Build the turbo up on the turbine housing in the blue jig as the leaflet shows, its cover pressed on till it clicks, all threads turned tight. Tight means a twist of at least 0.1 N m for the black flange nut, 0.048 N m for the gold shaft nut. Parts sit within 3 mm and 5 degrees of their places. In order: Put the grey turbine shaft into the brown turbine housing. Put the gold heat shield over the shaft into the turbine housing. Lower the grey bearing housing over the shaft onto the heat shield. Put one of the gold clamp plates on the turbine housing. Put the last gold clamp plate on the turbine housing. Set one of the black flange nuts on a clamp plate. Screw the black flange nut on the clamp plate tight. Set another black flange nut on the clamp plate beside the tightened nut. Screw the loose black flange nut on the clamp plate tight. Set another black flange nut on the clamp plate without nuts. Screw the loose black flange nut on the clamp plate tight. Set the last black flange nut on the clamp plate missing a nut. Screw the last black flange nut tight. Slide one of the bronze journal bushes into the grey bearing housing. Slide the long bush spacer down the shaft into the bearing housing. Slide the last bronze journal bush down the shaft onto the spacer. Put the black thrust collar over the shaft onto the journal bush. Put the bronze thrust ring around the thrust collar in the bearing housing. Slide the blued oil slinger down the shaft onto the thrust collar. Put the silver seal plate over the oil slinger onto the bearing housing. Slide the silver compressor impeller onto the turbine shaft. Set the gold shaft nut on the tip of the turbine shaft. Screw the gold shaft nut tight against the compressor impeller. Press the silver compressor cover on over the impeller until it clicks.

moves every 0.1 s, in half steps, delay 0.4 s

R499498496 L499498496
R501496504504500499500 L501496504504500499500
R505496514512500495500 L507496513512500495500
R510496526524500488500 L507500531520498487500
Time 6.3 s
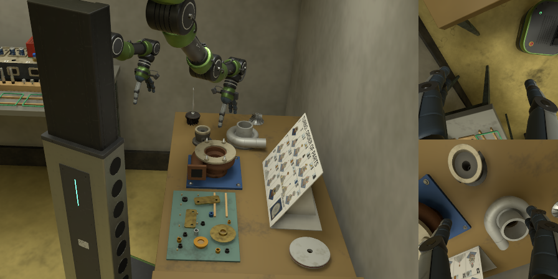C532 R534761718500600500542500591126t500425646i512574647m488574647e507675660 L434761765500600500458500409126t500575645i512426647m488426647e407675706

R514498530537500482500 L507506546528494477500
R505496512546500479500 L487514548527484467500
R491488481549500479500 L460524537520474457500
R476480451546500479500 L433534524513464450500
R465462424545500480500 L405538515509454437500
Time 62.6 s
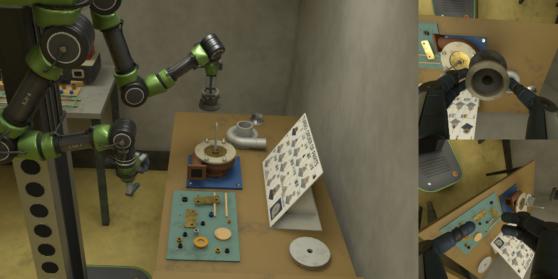C532 R458731560520576561521435573039t500471629i512528630m488528631e364684533 L515715690500600500509500600063t500540645i512460647m488460647e439699652

L517504410499544499500
L509508445499528499500
L504506472
L499502493
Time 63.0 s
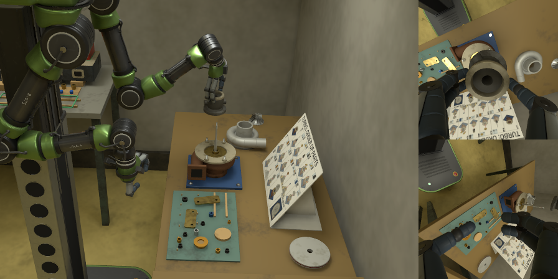C532 R458731560520576561521435573039t500471629i512528630m488528631e364684533 L520710670500600500548500588063t500540645i512460647m488460647e438700648

hold
hold
hold
hold
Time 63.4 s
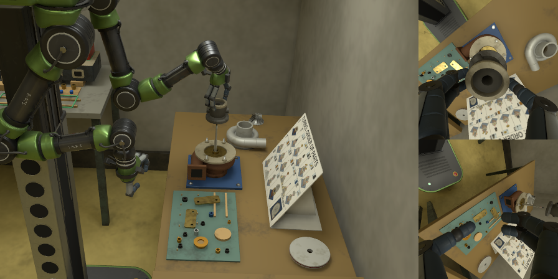C532 R458731559520576561521435573039t500471629i512528630m488528631e364684533 L522713660500600500562500579063t500540645i512460647m488460647e435700646

L497492497
L497498497
L494510497
L494524497
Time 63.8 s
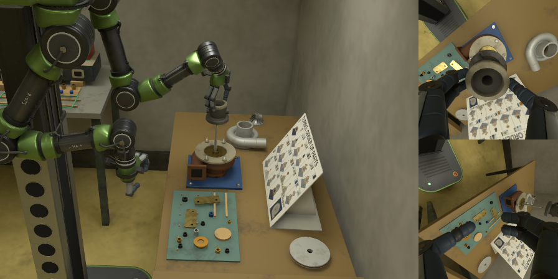C532 R458731560520576561521435573039t500471629i512528630m488528631e364684533 L522714660500600500562500579063t500540645i512460647m488460647e435700646

L494540497
L494552497
L496562498
L496570498
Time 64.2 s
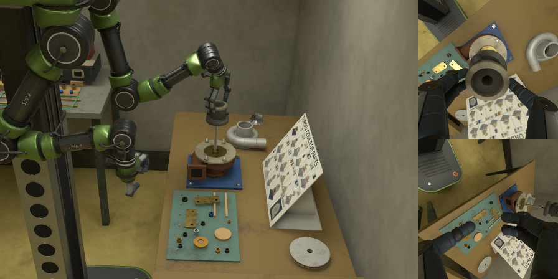C532 R458731559520576561521435573039t500471629i512528630m488528631e364684533 L522716660500600500562500579063t500540645i512460647m488460647e434700646

L497574500
L496576498
L496572498
L496568498
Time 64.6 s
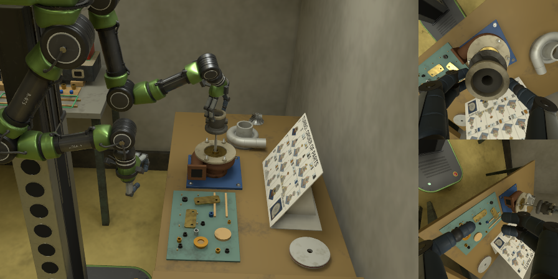C532 R458731559520576561521435573039t500471629i512528630m488528631e364684533 L521727660500600500562500579063t500540645i512460647m488460647e430701646

L497556500
L497544500
L499528499
L497518497
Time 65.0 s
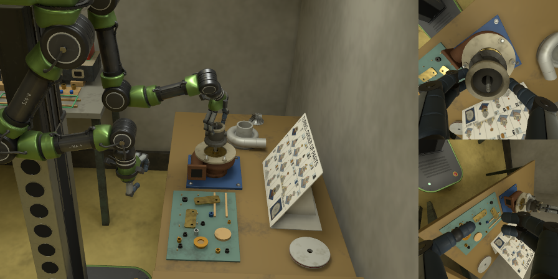C532 R458731560520576561521435573039t500471629i512528630m488528631e364684533 L521742660500600500562500579063t500540645i512460647m488460647e425701646

L497508497
L496500498
hold
L496494498
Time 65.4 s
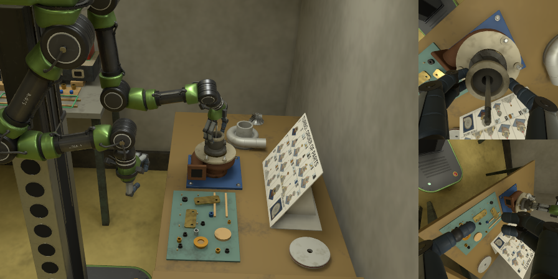C532 R458731560520576561521435573039t500471629i512528630m488528631e364684533 L521751660500600500562500579063t500540645i512460647m488460647e424702647

L496492498499500501500
hold
hold
Rt500499501i500500501
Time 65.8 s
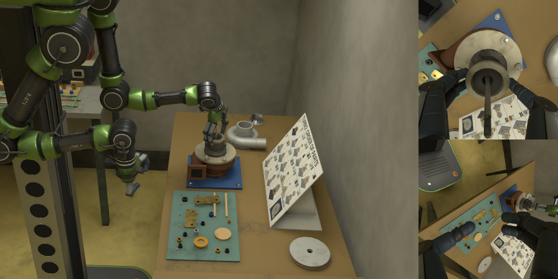C532 R458731560520576561521435573039t500471629i512528630m488528631e364684533 L521752660501600500562500579063t500540645i512460647m488460647e424702647

Rt500494506i500505506m500506505
Rt500479515i500519515m500520514
Rt500464516i500535516m500536516
Rt500464510i500539509m500539509
Rt500477503i500527502m500526502
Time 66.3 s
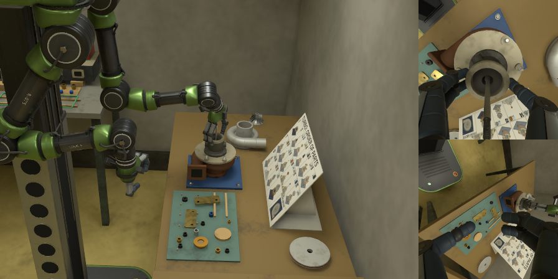C532 R458731560520576561521435573040t500471630i512528631m488528631e364684533 L521753660500600499562500579063t500540645i512460647m488460647e424702647

Rt500487499i500513499m500513499
hold
Rm500501500
R499502499t500504500i500495500m500495500 L497496497t500474494i500521496m500521496
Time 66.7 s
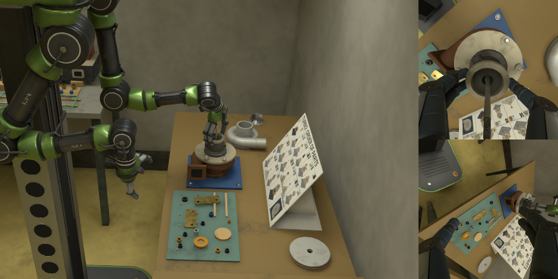C532 R458731560520576561521435573116t500434647i512566647m488567647e364684533 L521753660500600499562500579063t500540645i512460647m488460647e424702647

R506512500497492497500t500510500i500491500m500491500 Lt500491499i500507499m500507499
R520528504495480494500t500506502i500496502m500496502 Lt500501500i500499500m500499500
R541554511489460488500t500501500i500498500m500498500 Lt500502500i500498500m500498500
R562576519486444483500t500501500i500499500m500499500 Lt500502500i500496500m500496500
R578592531482430478500t500510501i500491501m500491501 L496492498t500503500i500495500m500495500
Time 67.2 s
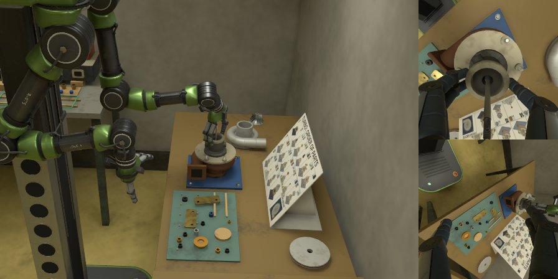C532 R458732560520576561521435573126t500426646i512573647m488573647e364684533 L521753660500600499562500579063t500540645i512460647m488460647e424702647

R585598538478424477500t500500499i500499499m500499499 L497482500t500511500i500488500m500488500
R590598547477418475500t500499499 L497464500t500514500
R590592556474416475500t500506501i500495501m500495501 L497444500t500510500
R591586563474412475500t500501499i500499499m500499499 L496424501t500503500
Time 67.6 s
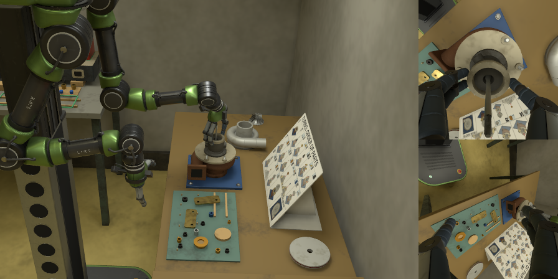C532 R464739561513578561503438579118t500432647i512567647m488567647e372689530 L521752660500600499562500579069t500544645i512458647m488458647e424701647

R591578571473412474500t500505501i500495501m500495501 L497410506499498499500
R589570581471410472500t500497499i500502499m500501499 L489406524492492494500
R589562590470410471500 L480410543483482488500
R584552599469410469500t500497499m500502499 L463420572475470479500
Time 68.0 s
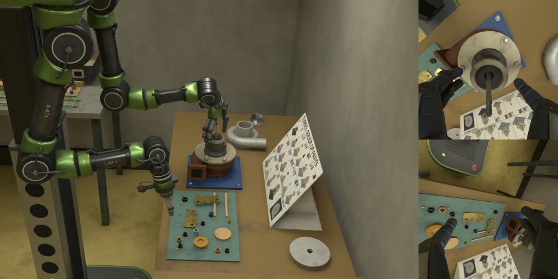C532 R479757568496585552457451576111t500436646i512564647m488564647e391697527 L521747660500600499562501579092t500556645i512447647m488447647e424701646

R580542606469410469500 L450428593467460471500
R571530612470414471500 L438430604464456465500
R563520608473420471500 L433426601465454462500
R548512589478436477500 L430422589470456459500
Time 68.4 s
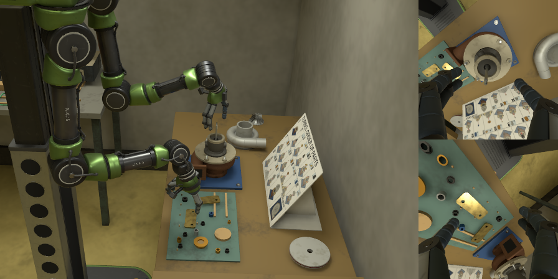C532 R495770581487594532416472547107t500437646i512562647m488562647e412701532 L520732663504600495558502581093t500556645i512446647m488446647e425701647

R532506563486456483500 L434422575475458461500
R517502533493476490500 L444436555481468468500
L459452535488478478500
L477472516495488488500
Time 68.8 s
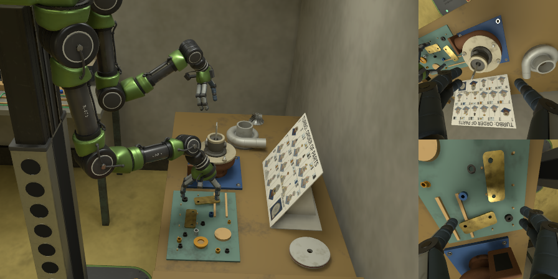C532 R509777599493599507400493501110t500436646i512563647m488563646e428701543 L512719679526594479538511592093t500556645i512446647m488446647e418702646

R499498499
hold
hold
hold
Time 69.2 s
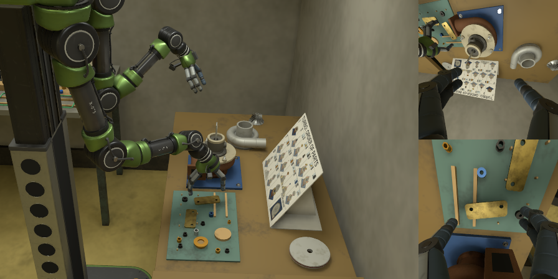C532 R513778608500600500402500481110t500436646i512563647m488563646e433700549 L502708690549583474521517596093t500556645i512446647m488446647e413701642

hold
R499506499
R499518499
R501536499
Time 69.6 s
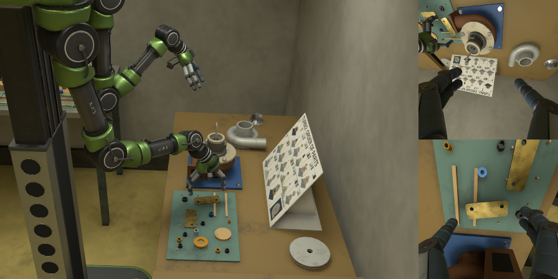C532 R513778608500600500402500481110t500436646i512563647m488563646e433700549 L502706691551582475519518597093t500556645i512446647m488446647e412701641

R503548500
R501550501
R500544500
R499532499
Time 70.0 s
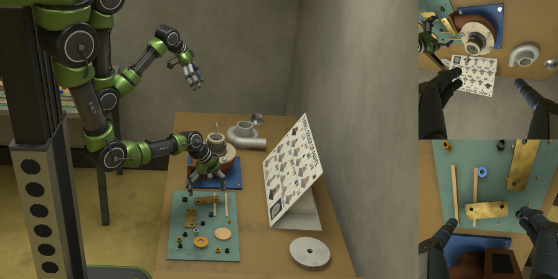C532 R513779608500600500402500481110t500436646i512563647m488563646e434700549 L501706691551582475519518597093t500556645i512446647m488446647e412701641

R499522499
hold
hold
R497506497
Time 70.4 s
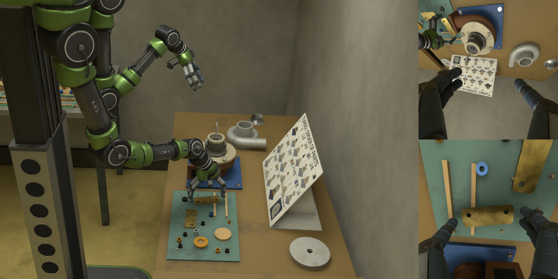C532 R514788608500600500402500481110t500436646i512563647m488563646e437699552 L502706691551582475519518597093t500556645i512446647m488446647e412701641

hold
hold
Rt500504500i500496500m500495500
Rt500505500i500495500
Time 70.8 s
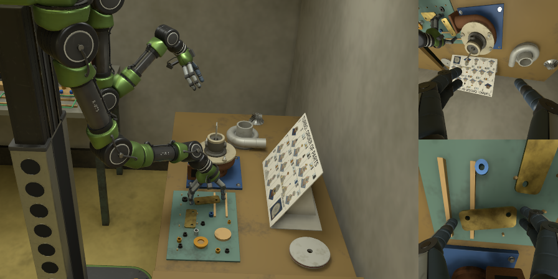C532 R514790608502600500402502481111t500435645i512563647m488563646e437698552 L501706691551582475519518597093t500556645i512446647m488446647e412701641

Rm500495500
Rt500506500i500495500m500494500
Rt500507501i500495500m500494500
Rt500508501i500495500m500494500
Rt500507501i500495500m500501500
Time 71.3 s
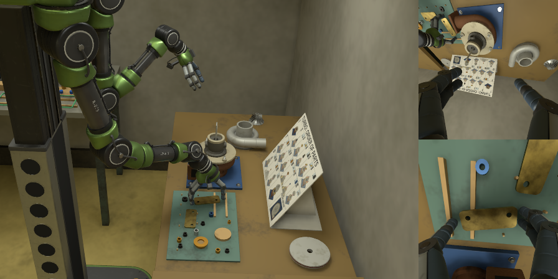C532 R514790608502600500402502481106t500436645i512560647m488560646e437698552 L501706691551582475519518597093t500556645i512446647m488446647e412701641

Rt500503501i500499501m500498501
Rt500507501i500495501m500493501
Rt500511501i500491501m500488501
Rt500513501i500489500
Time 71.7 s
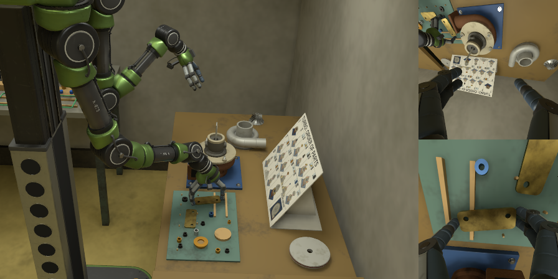C532 R514791608501600500402501481097t500441645i512555647m488555646e437698552 L502706691551582475519518597093t500556645i512446647m488446647e412701641

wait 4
R497500500
hold
hold
hold
R499496499
R500490500
R500474500
R500456503
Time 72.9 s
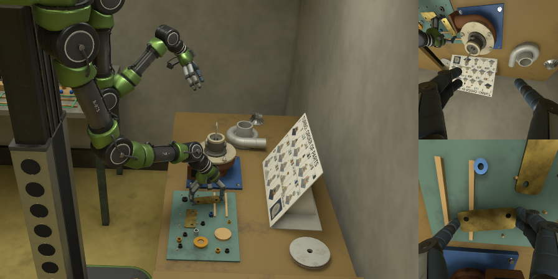C532 R514791608500600500402500481095t500442645i512555646m488554647e438698553 L501706691551582475519518597093t500556645i512446647m488446647e412701641

R501432513500502500500
R503410524500506500500 L496498498
R507390540500510500500
R508380550500510500500
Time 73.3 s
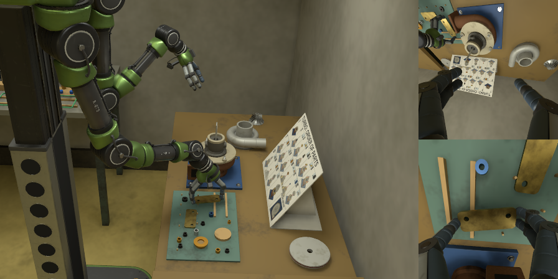C532 R514788608500600500402500481095t500442645i512555646m488554647e437698552 L502706691551582475519518597093t500556645i512446647m488446647e412701641

R509376557500512500500
R509376560500512500500
R510384564500512500500
R512396571499512501500
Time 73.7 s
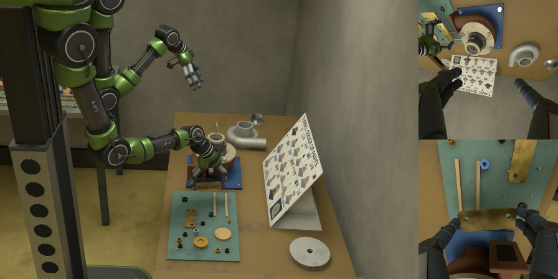C532 R515773613500600500401500485095t500442645i512555646m488554647e436699552 L501706691551582475519518597093t500556645i512446647m488446647e412701641

R515424587499512501500
R518452601500512500500
R516482597500510500500
R514500580500508500500
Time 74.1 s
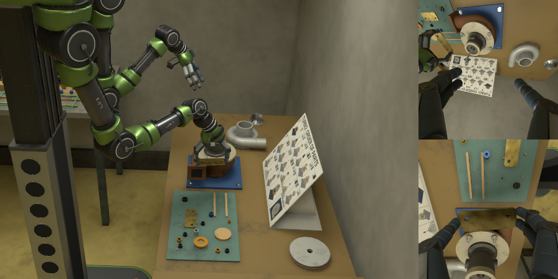C532 R517752624501600500400501491095t500442645i512555646m488554647e439697558 L501706692551582475519518597093t500556645i512446647m488446647e412701641

R508510550
R502512523
R498508507
hold
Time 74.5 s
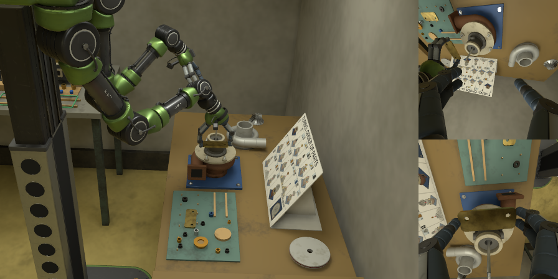C532 R520745640500600499400500498095t500442645i512555646m488554647e447690571 L501706692551582475519518597093t500556645i512446647m488446647e412701641

hold
hold
hold
R497502497
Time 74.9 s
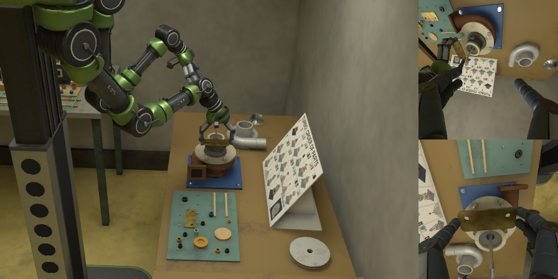C532 R521747645500600499400500499095t500442645i512555646m488554647e451686577 L501706691551582475519518597093t500556645i512446647m488446647e412701641

R497506497503500500500
R496516498503498500500
R496526498
R496540498
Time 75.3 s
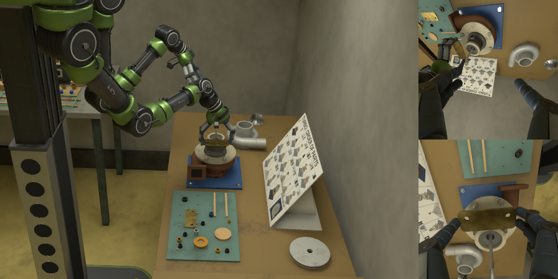C532 R521747645500600499400500499095t500442645i512555646m488554647e451686577 L501706692551582475519518597093t500556645i512446647m488446647e412701641

R496548498501498499500
R497548500
R499544499
R499534499
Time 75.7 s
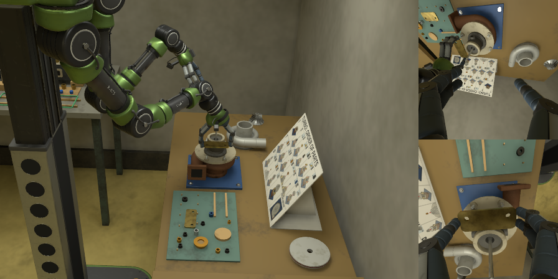C532 R521751645500600500400500499095t500442645i512555646m488554647e450686577 L501706691551582475519518597093t500556645i512446647m488446647e412701641

R497526497500500500500
R497520497
R497518497
R499514499
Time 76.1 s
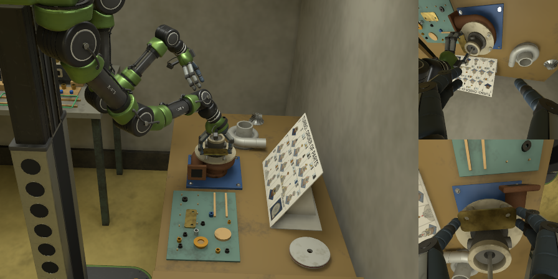C532 R521759646500600501400500498095t500442645i512555646m488554647e451686577 L501706692551582475519518597093t500556645i512446647m488446647e412701641

R499510499
hold
hold
hold
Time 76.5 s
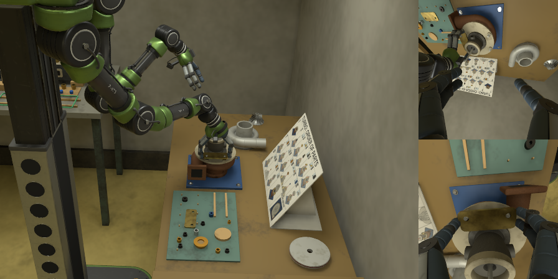C532 R521764645500600501400500498095t500442645i512555646m488554647e452685578 L501706691551582475519518597093t500556645i512446647m488446647e412701641

hold
Rt500506501i500495501m500495501
R497498500t500501500i500500501m500500501
Rt500498500i500502500m500501500
Rt500497500i500502500m500502500
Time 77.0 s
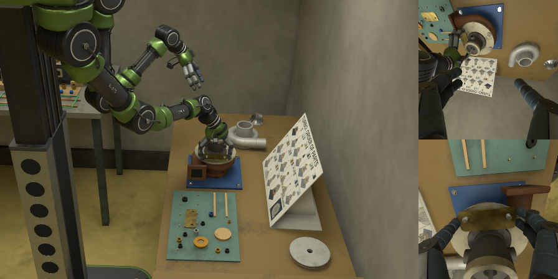C532 R521765645500600501400500498095t500442645i512555646m488554647e452685579 L501706691551582475519518597093t500556645i512446647m488446647e412701641

Rt500496500i500503500m500503500
Rt500494500i500507500m500507500
Rt500496500i500506500
Rt500498500
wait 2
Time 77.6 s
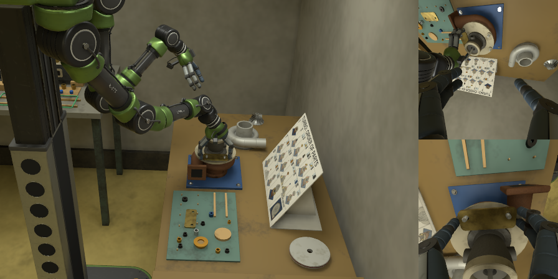C532 R521765646500600501400500498101t500439645i512557647m488557647e452685579 L501706692551582475519518597093t500556645i512446647m488446647e412701641

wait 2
R497494497
R497488497
R497478497
R497466497
R497462497
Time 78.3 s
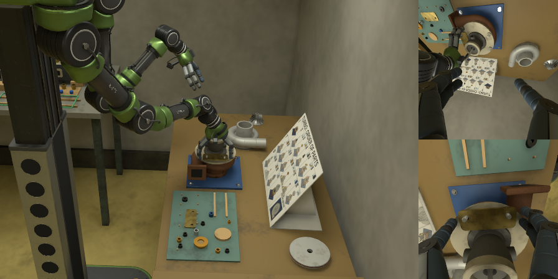C532 R521765646500600501400500498111t500435645i512563647m488563647e452685579 L501706692551582475519518597093t500556645i512446647m488446647e412701641

R499466499
R499478499
R499488499
hold
